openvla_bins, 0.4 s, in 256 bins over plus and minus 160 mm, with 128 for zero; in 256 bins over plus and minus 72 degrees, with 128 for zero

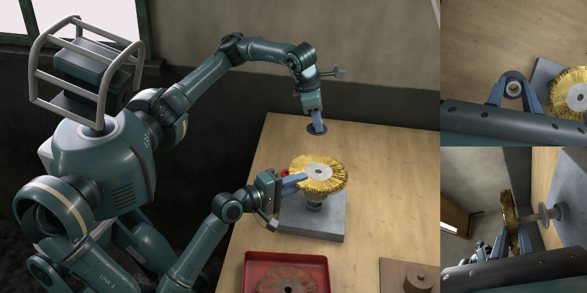R 203 86 1208, 90 -28 34, 1 79 61, 18. L 271 -63 1332, 32 78 54, -12 60 -79, 30. Base. Camera 1800, -2 -80 -60

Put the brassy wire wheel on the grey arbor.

128 134 133 128 128 128 0 128 128 128 128 128 128 0 128 128 128
